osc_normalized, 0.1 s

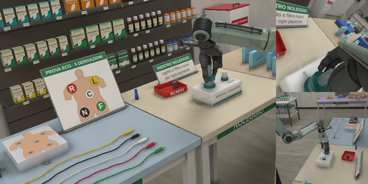R 509 222 973, 0 0 -100, 42 -91 0, 56, tips 20 19 149, 31 94 150, 8 94 150, -14 48 80. Base. Camera -395 1202 1452, 77 -51 -37, -59 -80 -12

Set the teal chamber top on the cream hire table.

[0.000, 0.000, 0.000, 0.000, 0.000, 0.000, 0.07, -0.001, 0.012, -0.007, -0.001, -0.006, -0.003, 0.000, -0.006, 0.000, 0.000, 0.000, 0.000, 0.000, 0.000, 0.000]
